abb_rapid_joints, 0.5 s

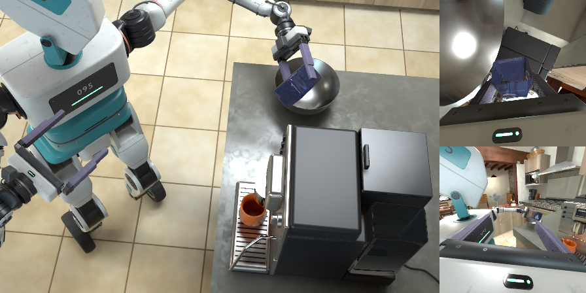R joints 55 35 -4 110 -47 84 -10, 331 -101 1325, -22 97 -7, 95 20 -22, 128. L joints 108 112 -115 87 -11 50 27, 449 554 1085, 88 -45 -15, 34 39 86, 85. Torso joints 382. Camera 1037 -273 2421, -38 32 -87, 64 77 1
T_ROB_R: MoveAbsJ [54.6,34.8,-4.0,110.4,-47.2,83.8,-10.0], vmax, fine, tool0;
T_ROB_R: g_MoveTo 128.0;
T_ROB_L: MoveAbsJ [108.1,112.3,-114.5,87.1,-10.8,49.9,26.8], vmax, fine, tool0;
T_ROB_L: g_MoveTo 84.8;
Set_torso [382.1];

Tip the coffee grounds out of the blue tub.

T_ROB_L: MoveAbsJ [110.3,109.3,-120.2,79.5,-1.2,54.6,38.6], vmax, fine, tool0;
T_ROB_L: g_MoveTo 80.8;
